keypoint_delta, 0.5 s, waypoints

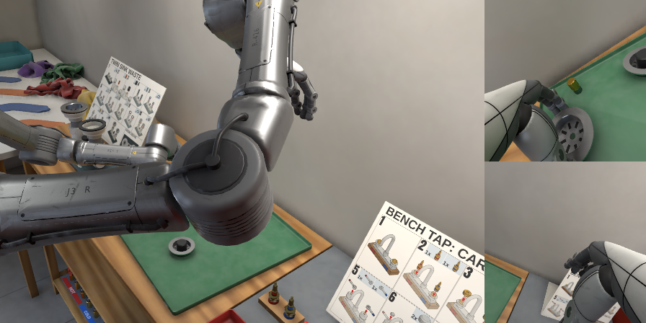R 80 353 769, 0 100 0, 89 0 47, 104, tips 9 -10 133, 25 112 135, 7 113 135, -11 113 131. L -122 813 1198, 1 100 1, -69 2 -73, 83, tips 11 -2 134, 26 -101 136, 7 -102 135, -11 -44 68. Base. Camera 843, 3 51 86, 100 -5 0

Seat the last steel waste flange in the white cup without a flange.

R500500500500500500500500500 L500494500510500512490500490t500492500i500503500m500505500r500499495
